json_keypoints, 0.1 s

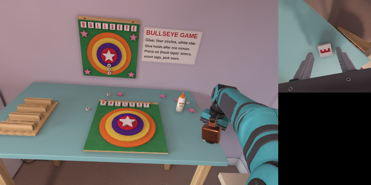R 519 -29 35, 0 0 -100, -37 -93 0, 52. Camera -145 188 600, 84 18 -52, 25 -96 8
{"arm": {"points": [519.4, -28.8, 155.5, 532.5, 4.5, 35.4, 505.9, -62.3, 35.5]}}

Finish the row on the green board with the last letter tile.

{"arm": {"points": [519.3, -29.4, 144.4, 532.4, 4.0, 24.4, 505.8, -62.8, 24.5]}}
